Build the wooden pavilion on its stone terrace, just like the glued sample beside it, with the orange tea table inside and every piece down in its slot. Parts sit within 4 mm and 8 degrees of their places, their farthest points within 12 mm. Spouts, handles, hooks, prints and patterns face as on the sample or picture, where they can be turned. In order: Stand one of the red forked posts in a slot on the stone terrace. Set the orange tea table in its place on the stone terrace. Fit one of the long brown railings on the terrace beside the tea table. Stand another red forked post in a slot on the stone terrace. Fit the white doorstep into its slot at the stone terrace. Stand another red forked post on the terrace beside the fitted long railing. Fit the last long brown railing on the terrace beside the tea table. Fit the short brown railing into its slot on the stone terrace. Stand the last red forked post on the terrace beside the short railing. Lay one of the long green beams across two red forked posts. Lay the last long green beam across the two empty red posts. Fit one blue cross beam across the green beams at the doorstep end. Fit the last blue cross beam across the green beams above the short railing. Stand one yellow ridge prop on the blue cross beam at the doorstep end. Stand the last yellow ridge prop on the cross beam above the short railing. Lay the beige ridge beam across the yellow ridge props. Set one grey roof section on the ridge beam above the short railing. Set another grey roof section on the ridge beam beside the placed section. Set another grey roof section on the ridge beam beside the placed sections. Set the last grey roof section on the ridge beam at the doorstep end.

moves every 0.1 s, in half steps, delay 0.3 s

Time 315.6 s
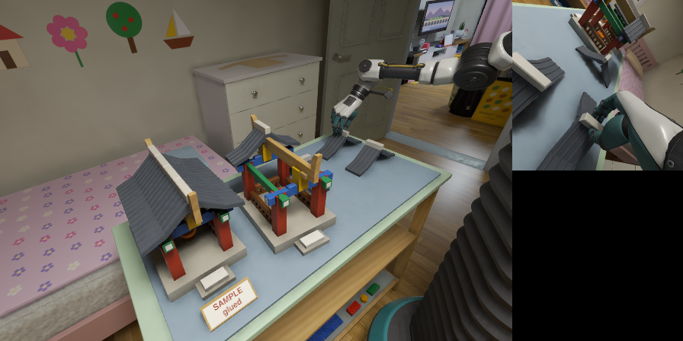C533 R581612486489598516418500443015t515530624i524560626m506560625r490540566l479539560e653546434

Rt501514496i498491498m499495497r500500498l500501498
Rt502523492i498488496m499492495r500500497l501500497
Rt502526491i498487495m499490495
Rr500500497l501500497
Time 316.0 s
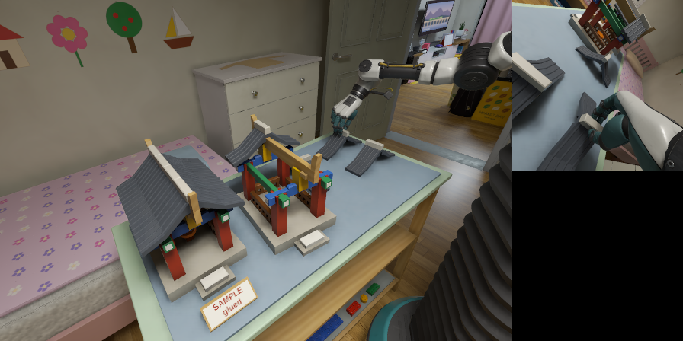C533 R581612486489598516418500443013t515530625i524558626m507558626r490540566l479539560e653546434

R501490496i497487495r500500497
R501486496l500500497
R500476498m499490495r500500497l500500498
R500470498
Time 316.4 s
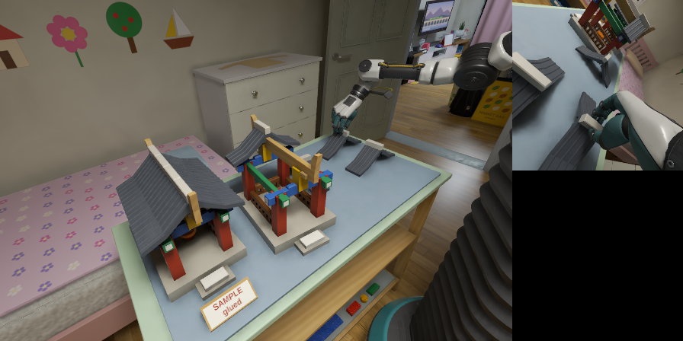C533 R581612486489598516418500443010t515531624i525556626m506557625r490540563l479539556e653546434

R501466498t503525491r500500497l500501498
R503466495
R501476496
Rr499501498l500501499
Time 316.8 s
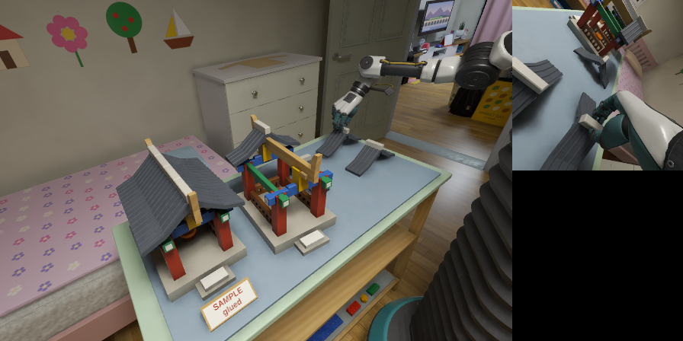C533 R581608486489598516418500443010t515532624i524557626m505558625r491540560l479539554e655545435

hold
hold
R501494498r500502499l500501499
R499492496
R491478490
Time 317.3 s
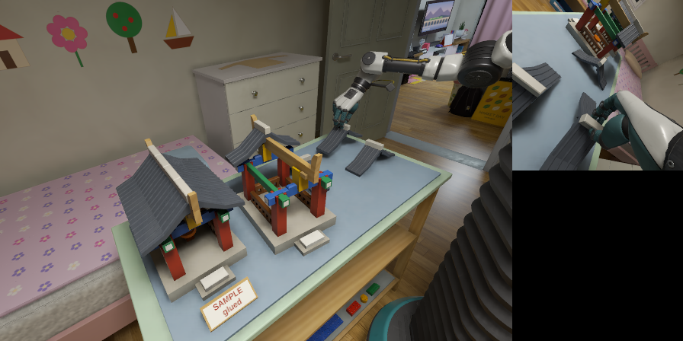C533 R581605485489598516418500443010t515532624i524557626m505558625r490541557l479541552e657545436

R479460481
R466440470500502500500
R455428462500504500500
R446418458
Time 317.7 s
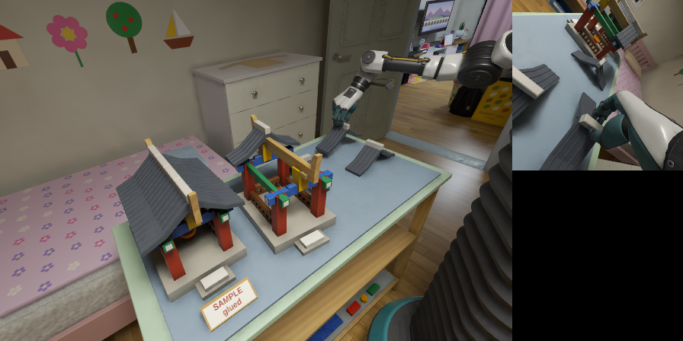C533 R579603485489598516418500443010t515532624i524557626m505558625r490543556l478542551e657545436

R444416456500502500500
R441414455500504500500
R443414455
R443416453498504500500
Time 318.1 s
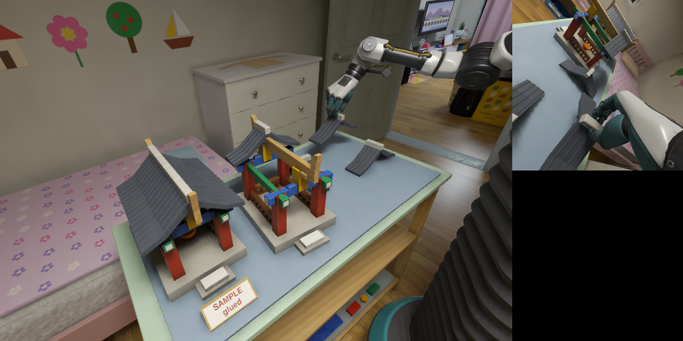C533 R570589478489598516417500444010t515532624i524557626m505558625r490543556l478542551e655545435

R443416453
R443418455500502500500
R446424456500502500500
R451436461500504500500
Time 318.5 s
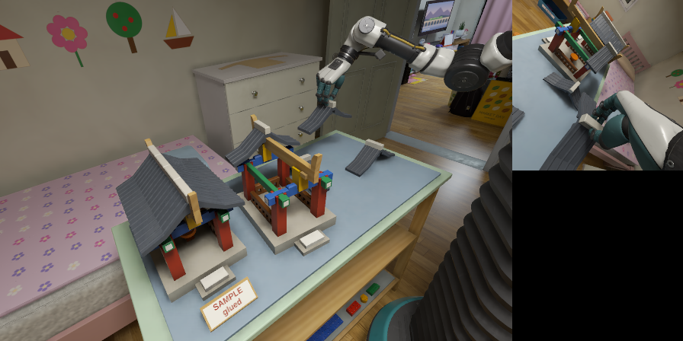C533 R558572469490598515415499447010t515532624i524557626m505558625r490543556l478542551e645545432

R461448467
R471462474
R478474479
R488486486
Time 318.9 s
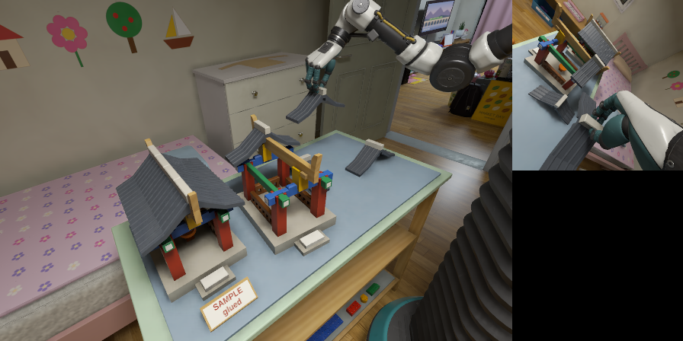C533 R547559461490598516414500448010t515532624i524557626m505558625r490543556l478542551e632543427

hold
hold
R501496498
hold
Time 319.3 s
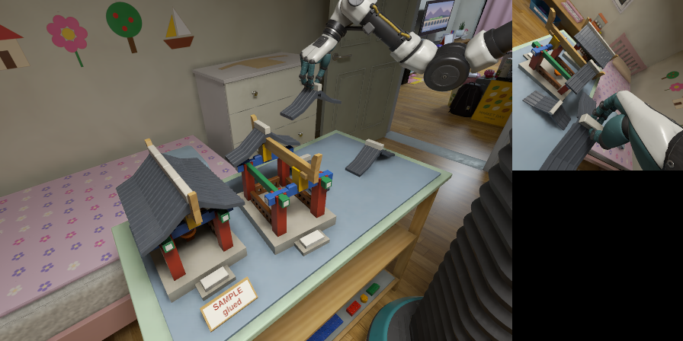C533 R543555458490598516414500448010t515532624i524557626m505558625r490543556l478542551e625542424

hold
B500501500
B497507500
B492518500
B486530500
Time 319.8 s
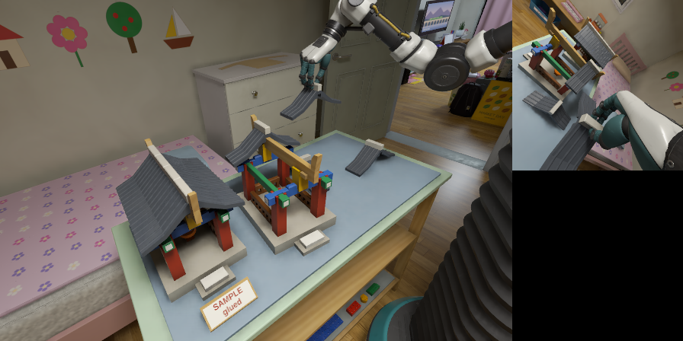C533 R543555458490598515414500448010t515532624i524557626m505558625r490543556l478542551e625542424

B482539500
B480543501
B480543501
R501500506500502500500 B482539500
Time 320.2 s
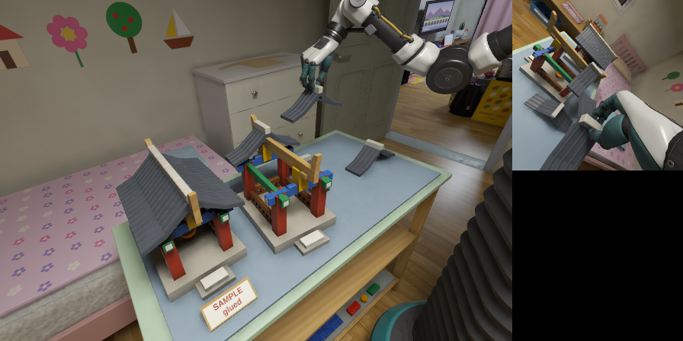C533 R543556452490598515414499448010t515532624i524557626m505558625r490543556l478542551e625542417

Rt504525490i497486494 B486529500
B492517500
hold
hold
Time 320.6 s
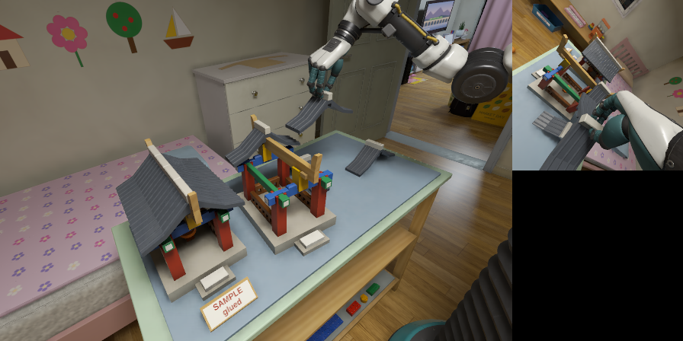C533 R545555430490598516414500449010t515532624i524557626m505558625r490543556l478542551e627542398

hold
hold
hold
hold
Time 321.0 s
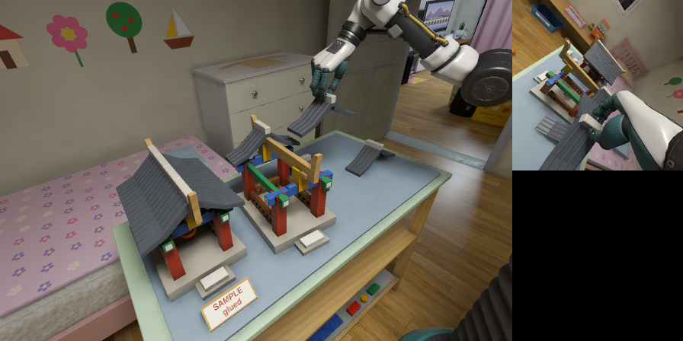C533 R545555427490598516414500449010t515532624i524557626m505558625r490543556l478542551e627542393

hold
hold
hold
hold
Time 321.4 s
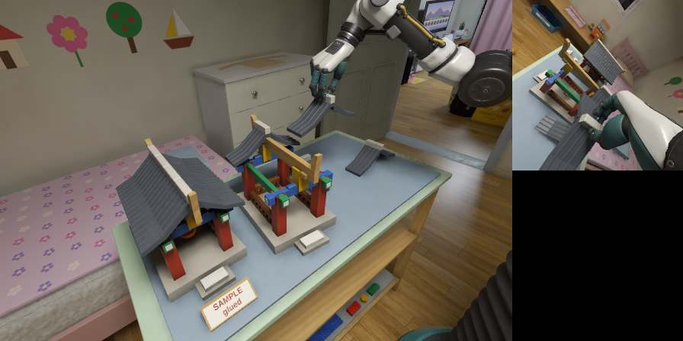C533 R545555427490598516414500449010t515532624i524557626m505558625r490543556l478542551e627542393

R493486481
R482476461498500500500
R466470440
R456472431498500500500
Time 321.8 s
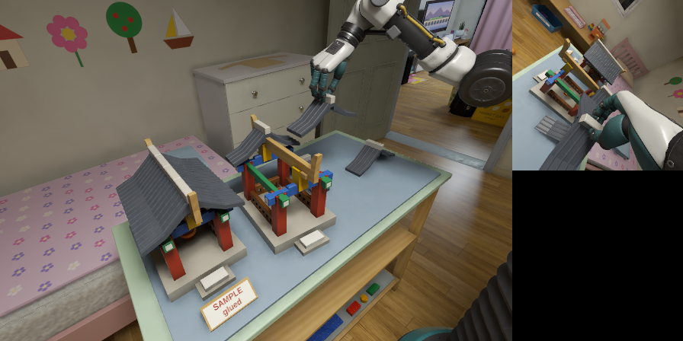C533 R545555427490598516414500449010t515532624i524557626m505558625r490543556l478542551e627542393

R443480430499502502500
R433490432499504502500
R425506440500504500500
R420518444500504500500
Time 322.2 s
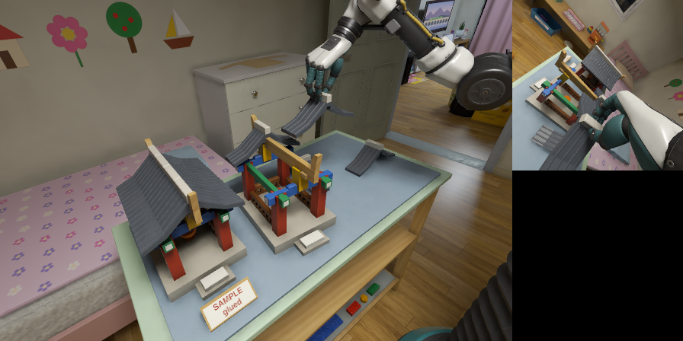C533 R539551417490598514414499449010t515532624i524557626m505558625r490543556l478542551e620542386

R422530452502506500500
R428536460502506500500
R441538471502504500500
R452536481502504501500
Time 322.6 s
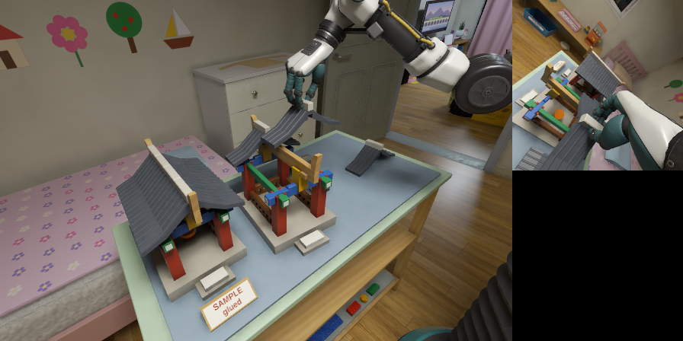C533 R524553405490599514413498451010t515532624i524557626m505558625r490543556l478542551e608538374

R467528490
R478520495
R489508499
hold
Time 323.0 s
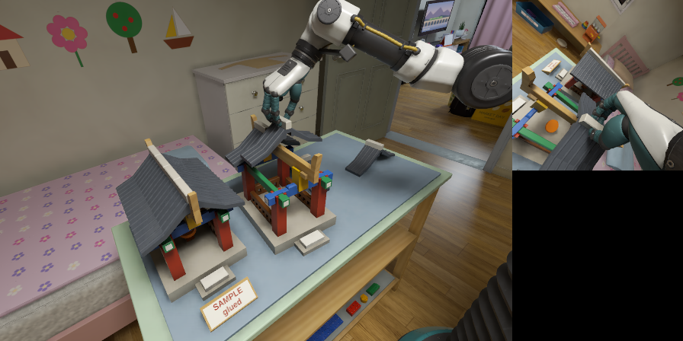C533 R511561399491599515411499454010t515532624i524557626m505558625r490543556l478542551e602533368

hold
hold
hold
hold
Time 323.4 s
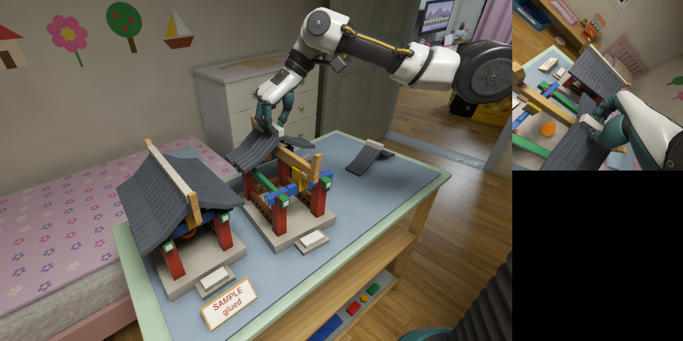C533 R507564399491598515411499455010t515532624i524557626m505558625r490543556l478542551e600531367

R503496497
hold
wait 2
R501496498
R500500500
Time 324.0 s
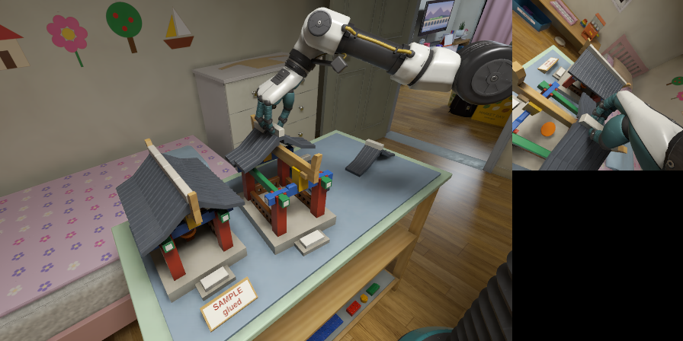C533 R508564399491598515411499455010t515532624i524557626m505558625r490543556l478542551e600531367

R498502500
R498502500
R500502500
R502504500
R501508498
R501508498
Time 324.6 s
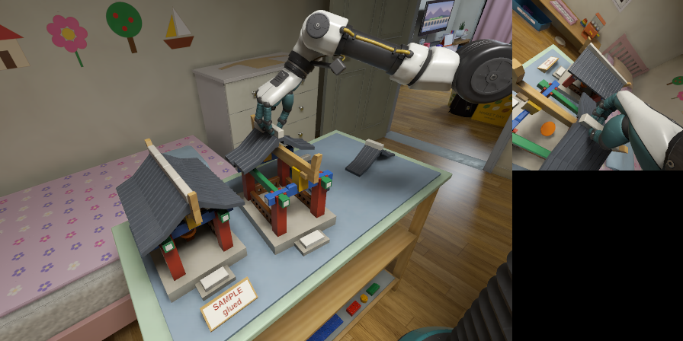C533 R507565400491598515411499455010t515532624i524557626m505558625r490543556l478542551e600530367

R501508498
R501506498
R501506498
R501504498
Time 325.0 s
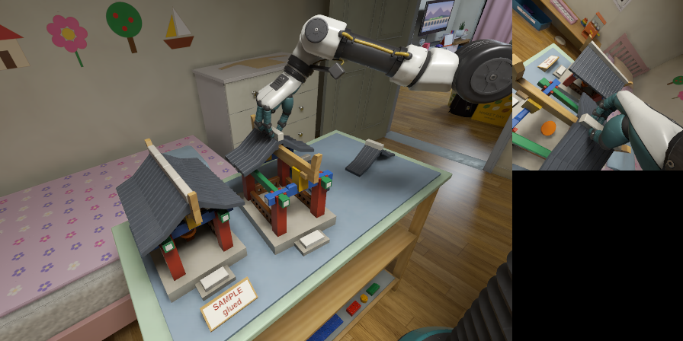C533 R507568400491598515411499455010t515532624i524557626m505558625r490543556l478542551e600531368

hold
Rt502525490i497485494m501490495
hold
hold
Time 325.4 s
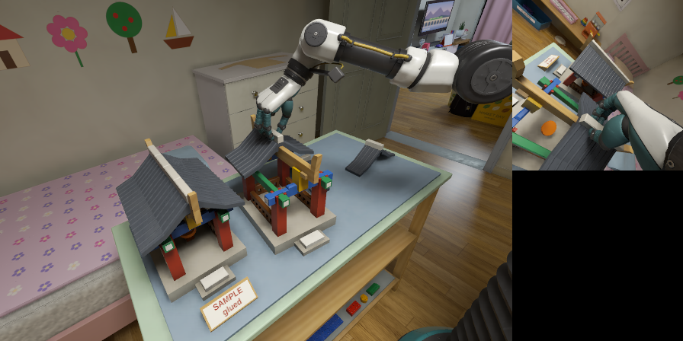C533 R507569400490598515411498455010t515532624i524557626m505558625r490543556l478542551e600531368

R503498497i496485494m499492496
R503496497t502519494i497489496m499494498
Rt501507498i499496499m500498499
Rt500499500i501501500m500501500
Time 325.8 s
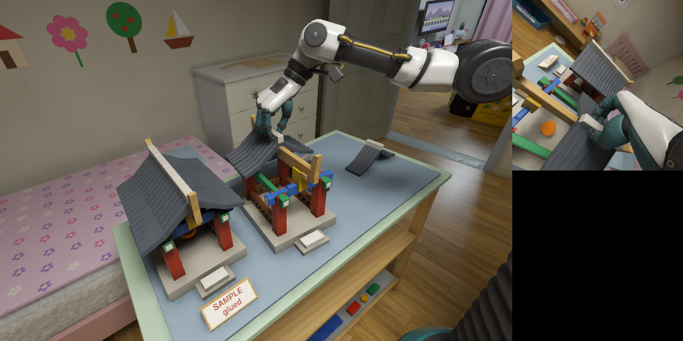C533 R507569400490598515411498455010t515532624i525556626m508557625r490543556l478542551e600531368

Rt500497500i500503500m500503500
Rt500495500i500505500m500505500
Rt500492500i500511499m500509500r500500503l500498504
Rt500495500i499509499m499507500r500499504l500499503
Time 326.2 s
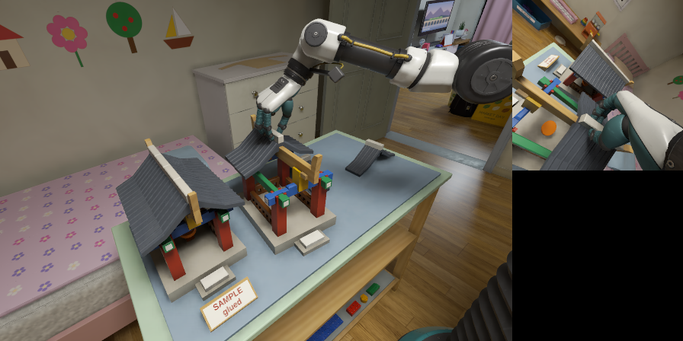C533 R507569400491598515411499455013t515530624i525558626m507559625r490543556l478542551e600531368

Rt500499500i499506500r500498507l501498506
R501492498i499501500r500499504l500499503
R501476498t500502500r500501503l500500503
R504460499t500499500i500501500m500501500r500500502l500500502
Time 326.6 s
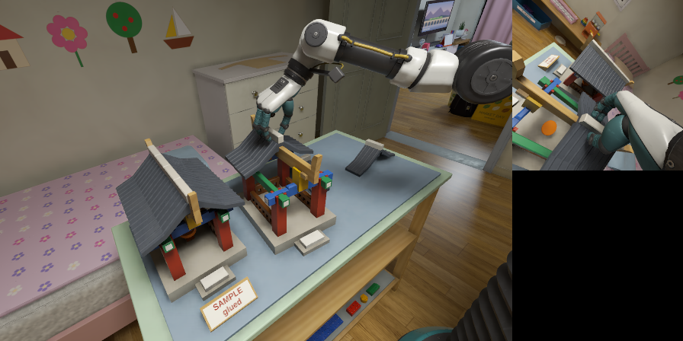C533 R507569400491598515411499455029t515524624i524568625m507567625r490542559l478540554e600531368

R514458505500500498500t500499500i500501500
R528466514m500501500r500500502
R550478527498498499500r500500502l501500501
R569492536496498499500r500499501
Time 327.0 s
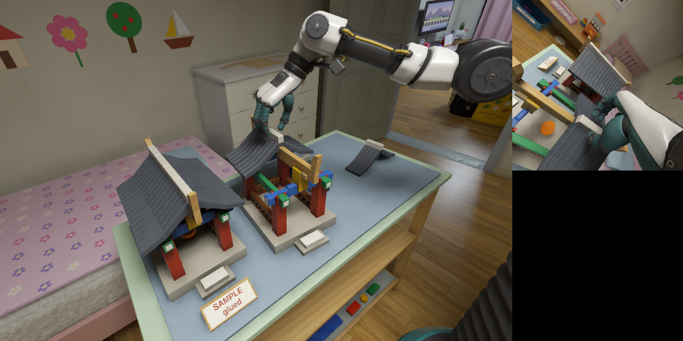C533 R507565400491598515411499455029t515525624i524569625m506568625r490541564l478540558e600530368

R586510546495496497500r500499501
R594522553495496497500l500500501
R596534554495496497500
R594540553495496497500
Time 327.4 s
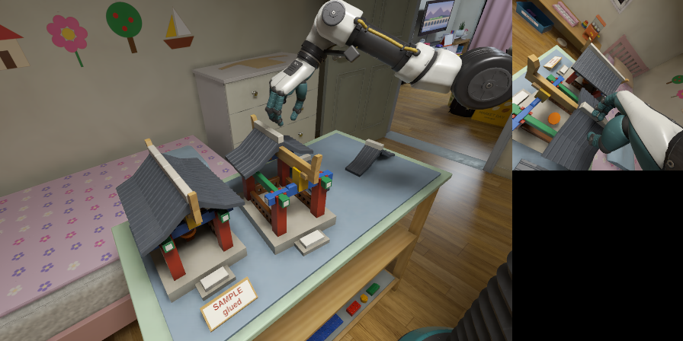C533 R518562406491599513411499454030t515524624i524569625m506569625r490541566l479539559e605535372

R593542551495496495500
R594542553495496495500
R596542552495496497500
R594542553497496497500
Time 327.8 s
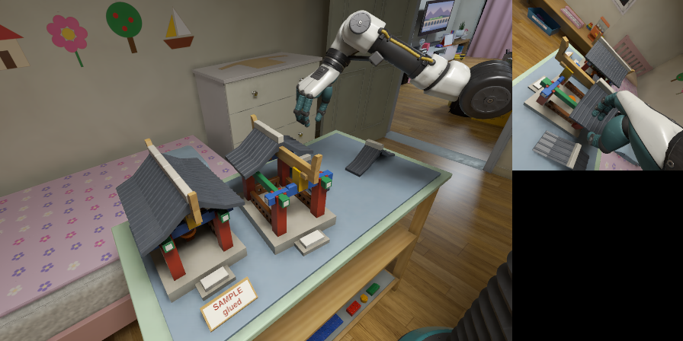C533 R537569418493599510413499451030t515524624i524569625m506569625r490540566l479539560e620545383

R594540553497496497500
R592540553495496497500
R594542553495496497500
R594544553495496497500
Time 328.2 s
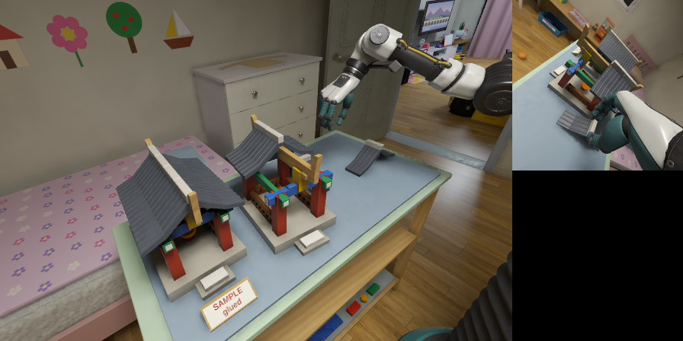C533 R557579429495600507414500449030t515524624i524569625m506569625r490540566l479539560e639548394

R593544551497496497500
R591542551497496497500
R591542549497496497500
R586540548497498497500
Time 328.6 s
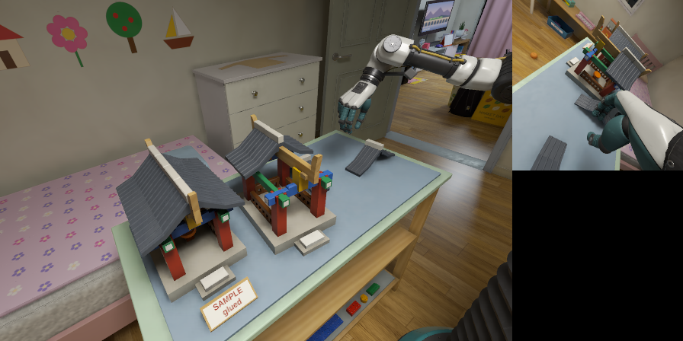C533 R576588440497600504416500446030t515524624i524569625m506569625r490540566l479539560e656546403

R577538543497498497500
R560534534497498497500
R545530522
R528524514500498498500
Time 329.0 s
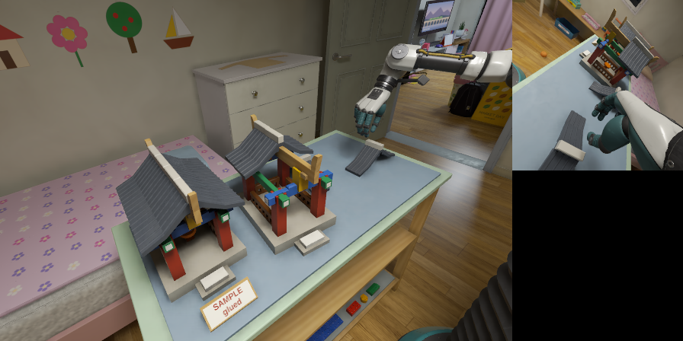C533 R594597450499600502417500445030t515524624i524569625m506569625r490540566l479539560e668541409

R516512504
hold
R501496496500500500500
hold
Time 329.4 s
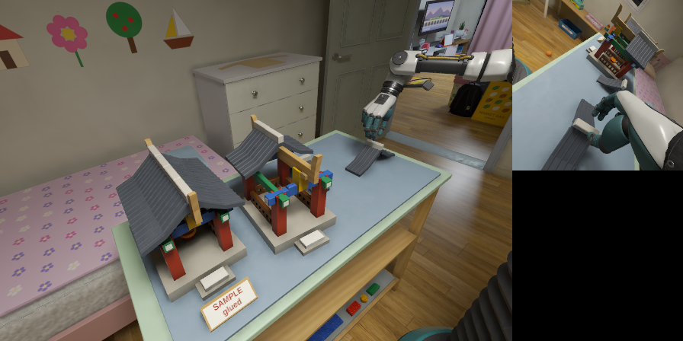C533 R602603455501600500418501443030t515524624i524569625m506569625r490540566l479539560e669539410

R500496498
hold
hold
R500508498
R497520497500500502500
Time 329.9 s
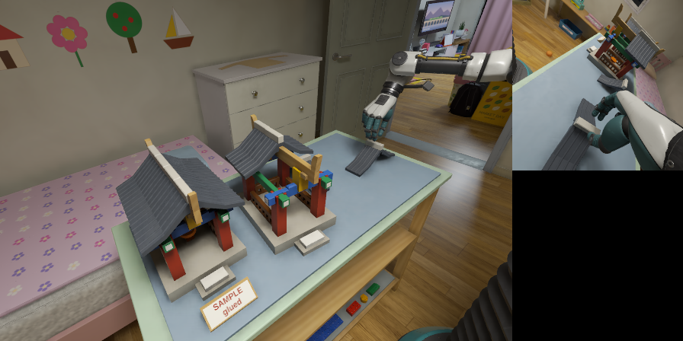C533 R602604455501600500418500443030t515524624i524569625m506569625r490540566l479539560e668539410

R497528497
R500528498
R500522498
R501514496
